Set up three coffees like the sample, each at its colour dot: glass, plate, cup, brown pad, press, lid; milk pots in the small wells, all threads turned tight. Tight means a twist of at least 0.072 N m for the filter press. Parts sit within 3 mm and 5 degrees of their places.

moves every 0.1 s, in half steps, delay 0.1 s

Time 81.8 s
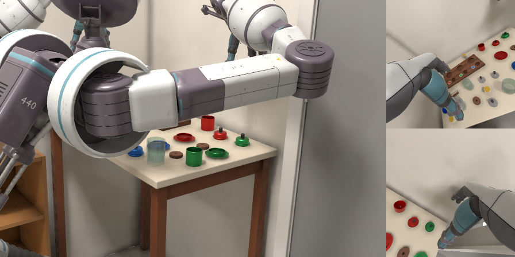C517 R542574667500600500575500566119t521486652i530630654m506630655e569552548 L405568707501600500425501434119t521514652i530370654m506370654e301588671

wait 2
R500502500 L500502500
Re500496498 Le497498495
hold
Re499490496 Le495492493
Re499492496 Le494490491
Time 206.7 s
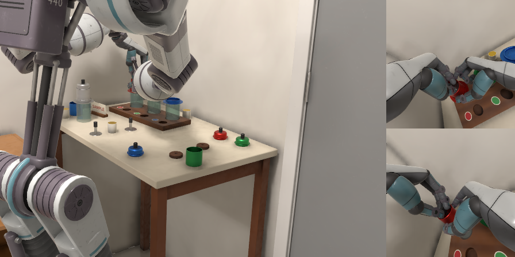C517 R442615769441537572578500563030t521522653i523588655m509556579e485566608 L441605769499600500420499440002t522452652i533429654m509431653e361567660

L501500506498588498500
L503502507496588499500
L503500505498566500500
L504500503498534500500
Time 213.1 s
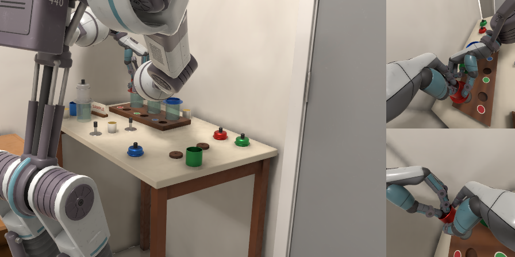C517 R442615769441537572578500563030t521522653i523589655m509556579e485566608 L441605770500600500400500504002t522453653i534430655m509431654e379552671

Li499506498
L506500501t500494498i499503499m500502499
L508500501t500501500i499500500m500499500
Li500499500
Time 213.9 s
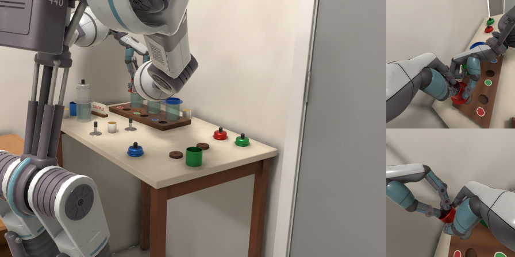C517 R443615769441537572578500563030t521522653i523588655m509556579e485566608 L442604770499600499401499489008t522457654i534429655m509430654e377554670

L501492496502406500500e490610431
L500496500502402500500e497588438
L498502500502400500500
L498500500502400500500t500501500m500499500
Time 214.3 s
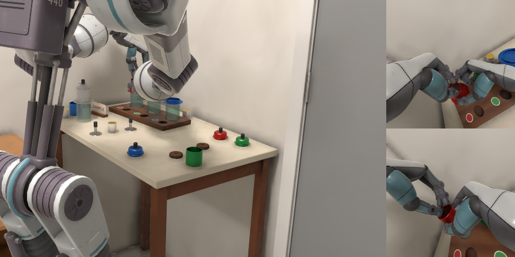C517 R442615769441537572578500563030t521522653i523588655m509556579e485567608 L442603769500600499434499425012t522458653i534425655m509426654e372576655

L500502498502398500500m500499501
L502502500502392502500t499501501
L502502500502388502500
L502502500501382504500
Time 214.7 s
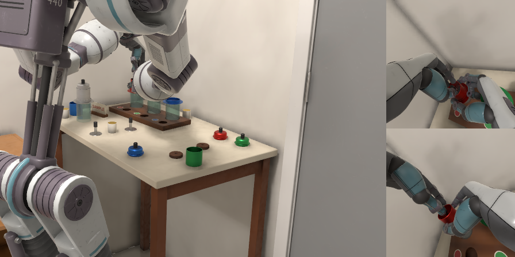C517 R442615769441537572578500563030t521522653i523588655m509556579e485567608 L442603769501600499491499400014t522459653i534425655m509425655e378582651

L502506500501376504500
L504506501501378504500
L504506501499384506500m500499500e605432537
L502504500499414506500
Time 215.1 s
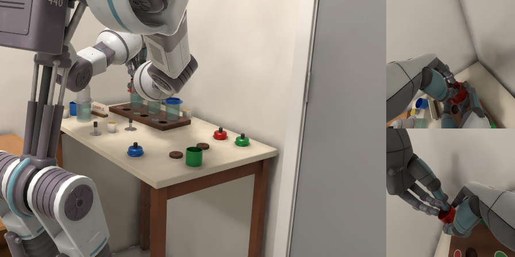C517 R442615769441537572578500563030t521522653i523588655m509556579e485567608 L442603769503600500567498426014t521459654i534425655m509425655e400580651

Rt500513498 L498500502501456506500
hold
hold
hold
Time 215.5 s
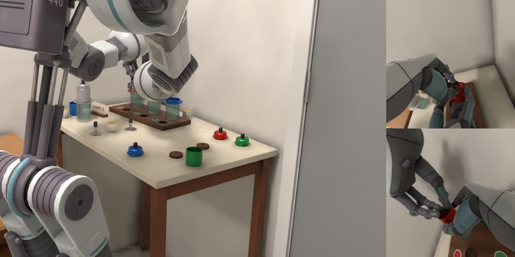C517 R442615768441537572578500563030t522522653i523588655m509556579e485567608 L442603769500600501586500448014t521459654i534425655m509424655e409572656

hold
hold
Le491494506
Le479490513
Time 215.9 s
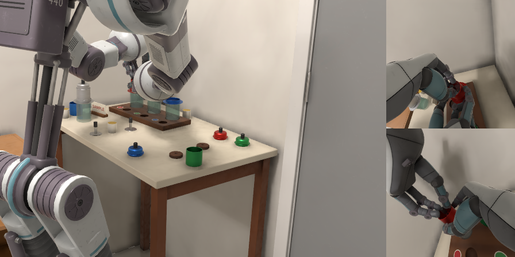C517 R442615769441537572578500563031t522521653i523588655m509556579e485566608 L442604769500600500586500448014t521459654i534425655m509424655e409572656

Le475486516
L500504500t500496500i500502500m500503500e475488514
L500506502t500493500i500505500m500505500e480490511
L502510500i500505500m500505500e486494508
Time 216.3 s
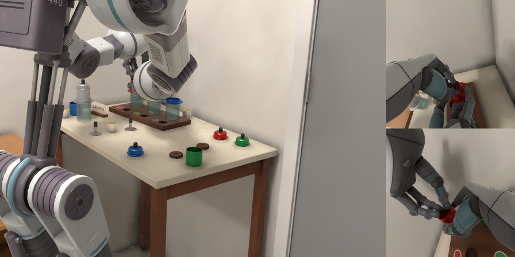C517 R442615769441537572578500563031t522521653i523588655m509556579e485566608 L442604769499600500586501448011t522457654i534426655m509426655e405570658

L502510500i500506500m500506500e488496508
Lt500500499i500501500m500506500e489496506
L500506500t500494498i499503499m500502499
L502504500t501488496i499504498m500502497
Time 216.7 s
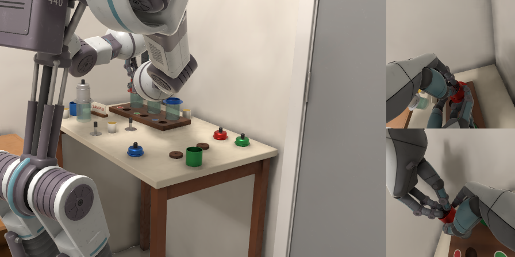C517 R442615769441537572578500563030t522521653i523588655m509556579e485566608 L442605769499600500586501448004t521455654i534430655m509431656e402569660

Lt501484496i499506498m500503497
L502502500498510500500t502485495i499507497m499505497
L500502500498548500500
L498504500498588500500t502486495e403552474
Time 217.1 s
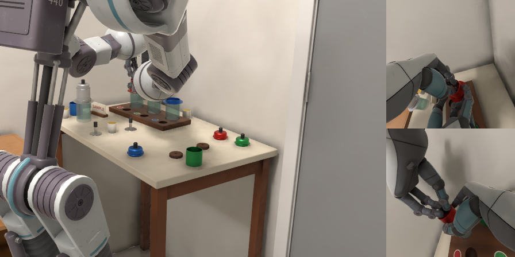C517 R442615769441537572578500563030t522521653i523588655m509556579e485566608 L443605769500600500583500444001t521451653i534430655m509430654e401569659

L494502499498614498500i498506498
L492502501498624498500
L494502501501622496500
L495502503501616496500
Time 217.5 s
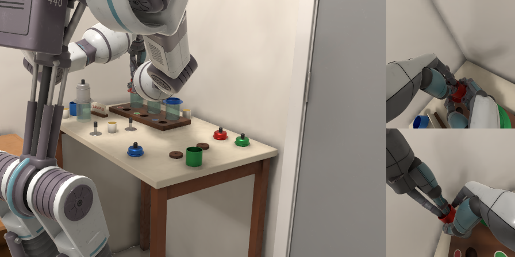C517 R442615769441537572578500563030t522522653i523588655m509556579e485567608 L442605769498600499519500402000t522451653i534431654m508430654e380577655

L497502504499606496500
L497502506499598496500
L497502506499594496500
L499502506498590498500
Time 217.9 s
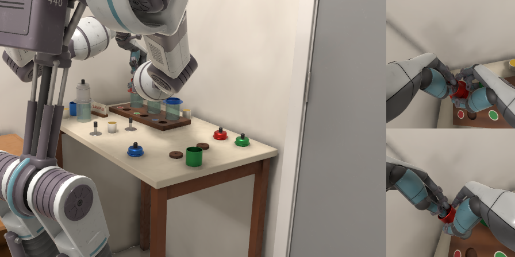C517 R442615769441537572578500563030t522522653i523589655m509556579e485566608 L441605769499600500450500414000t522451653i534431654m508431654e364573656

L499502506496588497500
L501502506496588497500
L501502506498588498500
L501502506498588498500
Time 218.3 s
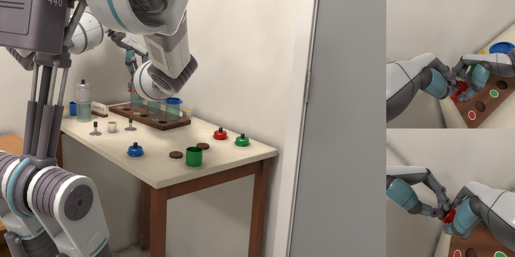C517 R442615769441537572578500563030t522522653i523589655m509556579e485566608 L441605769499600501406499465000t522451653i534431654m508431654e367562664

L503502507498582500500
L503500505498554500500
hold
hold
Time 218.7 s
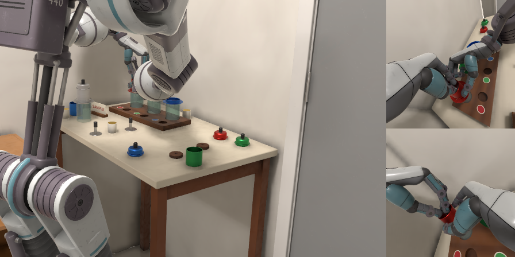C517 R443615769441537572578500563030t522522653i523589655m509556579e485566608 L441605770500600500400500503000t522451653i534430654m508431654e377552670

hold
L508502503t500489496i498505498m500504498
L512500502t500497498i499501499m501500499
L512498502t499505500i500496500m501495501
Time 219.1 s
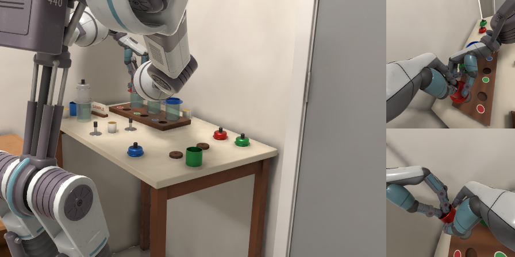C517 R443615769442537572578500563030t522522653i522589655m509556579e485566608 L442605770500600500400500503001t522452653i534430654m508431653e379551671

L508496501500496500500t499508500i500494500m501494501
L506492501500468500500t499507501m501493502
L502492498500436500500t499504500m500497500e447572458
L501492496500416500500m500499500e462602438
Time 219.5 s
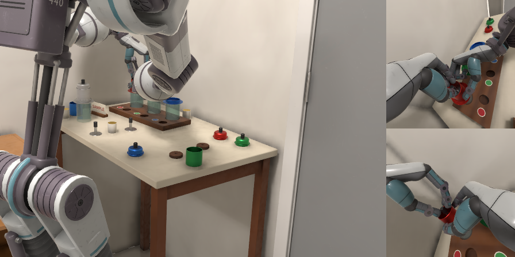C517 R443615769441537572578500563030t522522653i523589655m509556579e485566608 L443604770499600500401499490015t521460653i534425654m509425655e377553670

L498492498500408498500e488608433
L498498500502404500500t500499500e495592438
L498502500502400500500
L500498500502400500500t500498500
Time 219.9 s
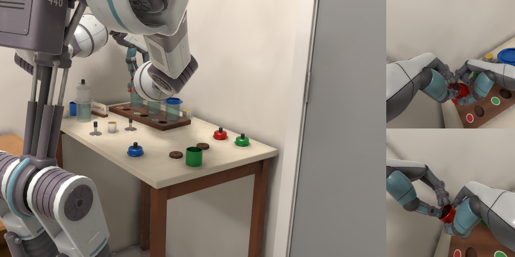C517 R442615769441537572578500563030t522522653i523589655m509556579e485567608 L442603770500600499426499433016t521461653i534424654m509424654e372572658

L498500498502398500500
L500502498502392502500
L502502498502386502500
L504502501501380504500
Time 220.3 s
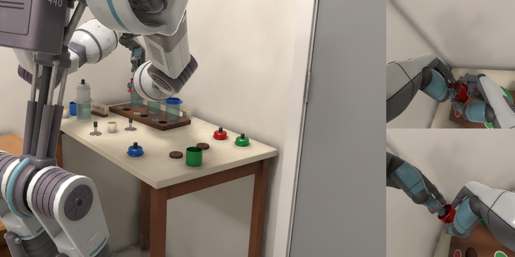C517 R442615769441537572578500563030t522522653i523588655m509556579e485567608 L442603769501600499489499401015t521459653i534424654m509424654e377581651

L502504500501376504500
L502504500501378504500
L502504500501384506500e615440529
L502502500501410506500
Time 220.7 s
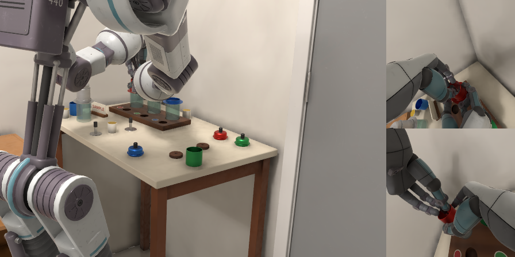C517 R442615769441537572578500563030t522522653i523588655m509556579e485567608 L442603769503600500566498425015t521459653i534424654m509424654e399580651

L502500500501452506500
hold
hold
hold
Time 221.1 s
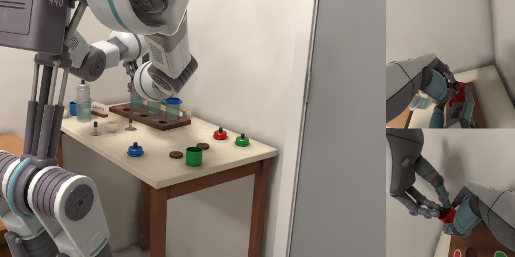C517 R442615769441537572578500563030t522522653i523588655m509556579e485567608 L442603769500600500586500448015t521459653i534424654m509424654e410572655

hold
hold
hold
L500502502e484492509
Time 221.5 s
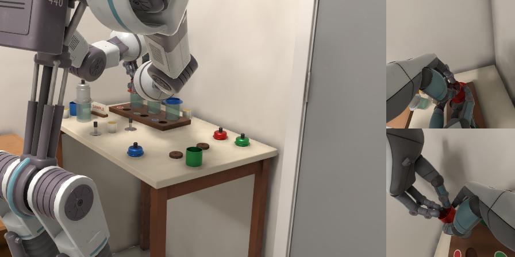C517 R442615769441537572578500563030t522521653i523588655m509556579e485567608 L442603769500600500586500448015t521459653i534424654m509424654e410572655

Le470488517
Le462484521
Le464484520
L500502500t500497500i500502500m500503500e469484517
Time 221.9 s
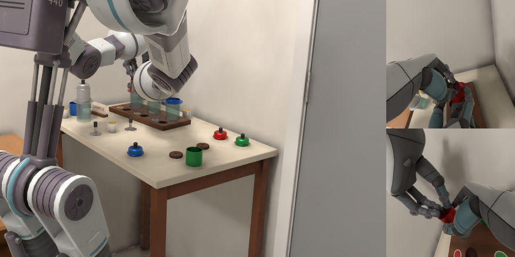C517 R442615769441537572578500563030t522522653i523588655m509556579e485567608 L442604769499600500586501448015t521459653i534424654m509424654e406570658

L500506500t500495500i500504500m500505500
L500510500498500498500t500495500m500505500
L500510500t500495500i500504500m500505500
Lt500501500i500504500m500505500
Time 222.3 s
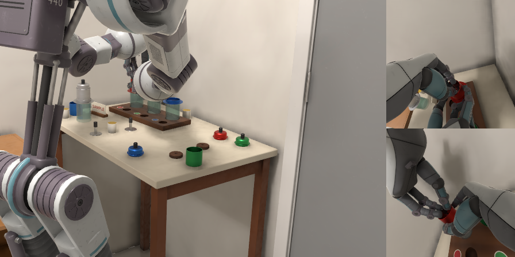C517 R442615769441537572578500563030t522522653i523588655m509556579e485566608 L442605769500600500586500448007t521455653i534428654m509429655e402568660

L502504500t500498499i499500500m500501499
L502504500t501492497i499502499m499502498
Lt502486495i499504498m499504497
L502502500500522500500t502486496i499506498m499506498
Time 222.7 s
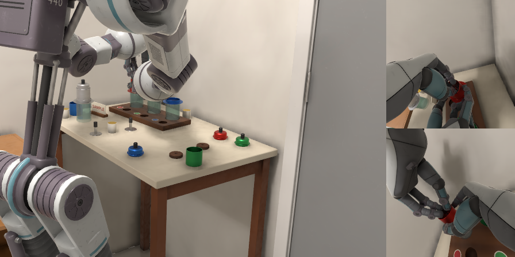C517 R442615769441537572578500563030t522522653i523588655m509556579e485566608 L442605769500600500586500448004t521454653i533428654m509430654e402568660

L500502500500568500500t501490497i499505498m500504498
Rt498513498 L496502499500608500500t501493498
L492502499498624498500t500492497e353534480
L492502501498624498500t500491497i499506498e360510487
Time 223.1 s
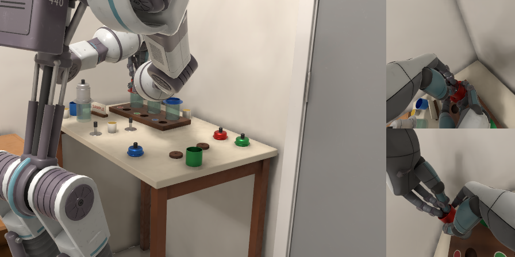C517 R442615769441537572578500563030t521522653i523589655m509556579e485566608 L442605769499600500550500413002t522452652i534429654m509431653e389574657

L496502501498618498500t500489497m500504499e381492495
L498502502499612496500
L497502504499602496500
L497502504499596496500m500504498
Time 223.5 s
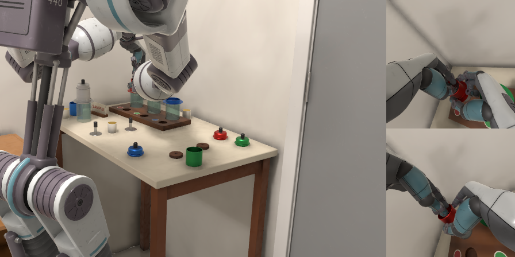C517 R442615769441537572578500563030t521522653i523588655m509556579e485566608 L441605769498600500472499404001t522452653i534429654m509431654e366574656

L499502506497592495500
L499502506497588495500
L499502506496586497500
L501502506498588498500
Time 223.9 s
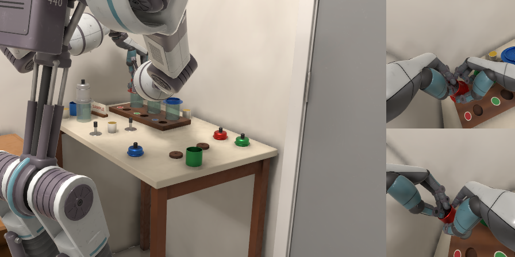C517 R442615769441537572578500563030t521522653i523588655m509556579e485566608 L441605769499600500421499439001t522452653i534429654m509432654e360567660

L501502506498588498500
L501502506498588498500
L503502505498570500500
L503500505
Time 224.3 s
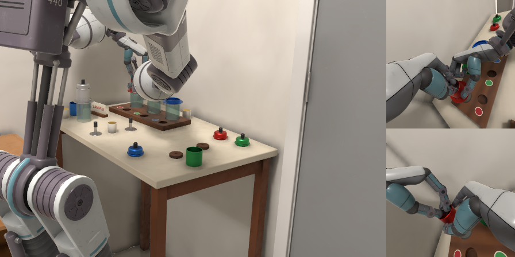C517 R442615769441537572578500563030t521522653i522589655m509556579e485566608 L441605770500600501400500495001t522452653i534429654m509432654e372556668

L502500502498510502500
hold
hold
L506500501t499492497i499505498m500503499
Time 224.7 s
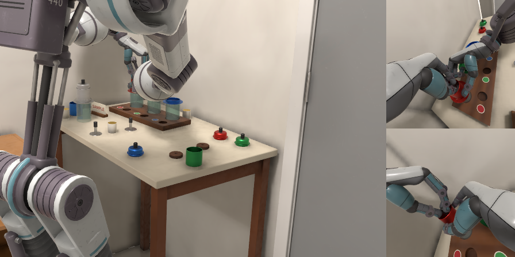C517 R442615769441537572578500563030t521522653i523589655m509556579e485566608 L441605770500600500400500504001t522452653i534429654m509432654e378551671

L510500500t500497499i500502499m500501499
L508498499t500501500i500499500m500499500
L506496501500494500500
L504494501500466500500i500498500m500498500
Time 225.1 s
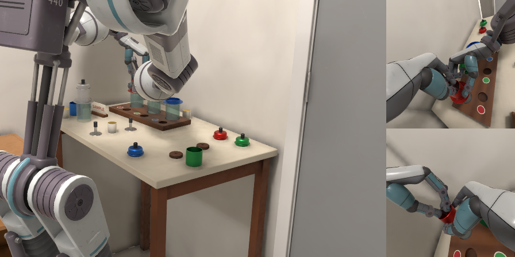C517 R443615769441537572578500563030t521522653i523589655m509556579e485566608 L442605770500600500400500503005t522455653i534428654m509431653e378551671

L504492499500434500500t500499499i500498500m500498500e443574457
L501492496500412500500t500500499i500496500m500496500e458604438
L501490496500406498500i500498500e488608433
L500494498502404498500e495588438
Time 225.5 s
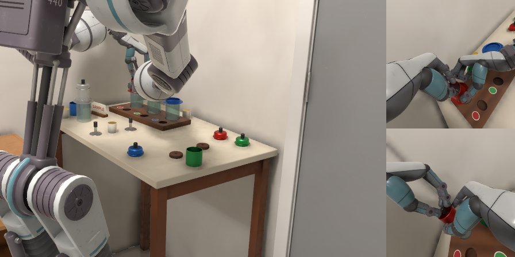C517 R442615769441537572578500563030t521522653i523588655m509556579e485566608 L442603770499600499409499459010t522457653i534425654m509428653e371563664

L498500500502402500500i500501500
L498500500502402500500t500501500m500499500
L498502500502400502500t500502501i500500501m500498501
L502502500502396502500
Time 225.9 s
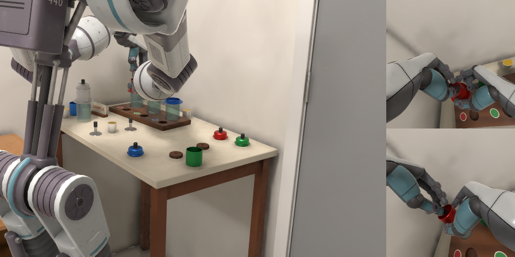C517 R442615769441537572578500563030t521522653i523588655m509556579e485566608 L442602769501600499454499411011t522457653i534426654m509426654e371577654

L502502500502390502500
L502502500502386502500t500501500
L502502502501384504500
L502502502501384504500
